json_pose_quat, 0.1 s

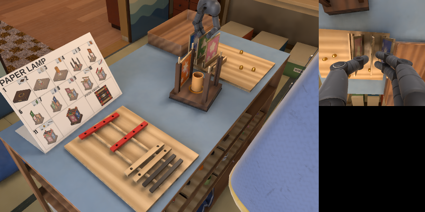R 884 -495 164, 1 0 -100, 97 25 1, 16, tips 0 -20 176, 15 19 178, -15 18 178. Base. Camera 29 404 797, 60 -43 -68, -58 -81 0
{"arm": {"position": [0.884, -0.495, 0.164], "rotation": [0.003, 0.612, 0.791, 0.002], "gripper": 0.016, "thumb": [0.000, -0.020, 0.176], "index": [0.015, 0.019, 0.178], "middle": [-0.015, 0.018, 0.178]}, "base": [0.000, 0.000, 0.000]}

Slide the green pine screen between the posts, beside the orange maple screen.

{"arm": {"position": [0.884, -0.495, 0.165], "gripper": 0.008, "thumb": [0.000, -0.017, 0.176], "index": [0.015, 0.015, 0.178], "middle": [-0.015, 0.014, 0.178]}}
